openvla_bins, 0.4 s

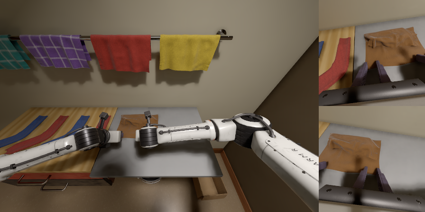R -36 161 600, -1 23 97, 100 0 1, 34. L -233 164 596, -1 22 97, 100 -1 1, 33. Base. Head 0 42. Camera 1300, 0 -74 -67

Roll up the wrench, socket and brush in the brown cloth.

128 129 132 128 128 128 53 128 129 132 126 128 128 54 128 128 128 128 128
